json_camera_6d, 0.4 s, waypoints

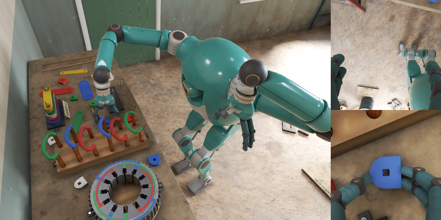R -286 56 1104, -1 89 45, -100 3 -8, 44, tips 0 -30 145, 12 30 146, -12 30 146. L 225 69 762, -3 71 70, -53 -61 59, 126, tips 0 75 145, 12 -74 147, -12 -74 147. Base. Camera 846, 3 -71 -70
{"right": {"position": [-0.286, 0.056, 1.104], "rotation": [0.088, 0.450, -0.889, -0.996, 0.033, -0.082], "gripper": 0.044, "thumb": [0.000, -0.030, 0.145], "index": [0.012, 0.030, 0.146], "middle": [-0.012, 0.030, 0.146]}, "left": {"position": [0.225, 0.069, 0.762], "rotation": [-0.847, 0.352, -0.398, -0.531, -0.605, 0.593], "gripper": 0.126, "thumb": [0.000, 0.075, 0.145], "index": [0.012, -0.074, 0.147], "middle": [-0.012, -0.074, 0.147]}, "base": [0.000, 0.000, 0.000]}

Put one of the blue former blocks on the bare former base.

{"right": {"position": [-0.285, 0.009, 1.083], "rotation": [-0.089, 0.445, -0.891, -0.994, -0.097, 0.051], "gripper": 0.028, "thumb": [0.000, -0.015, 0.140], "index": [0.012, 0.017, 0.143], "middle": [-0.012, 0.017, 0.143]}, "left": {"position": [0.225, 0.069, 0.762], "rotation": [-0.847, 0.352, -0.399, -0.531, -0.605, 0.593], "gripper": 0.126, "thumb": [0.000, 0.075, 0.145], "index": [0.012, -0.074, 0.147], "middle": [-0.012, -0.074, 0.147]}, "base": [0.000, 0.000, 0.000]}
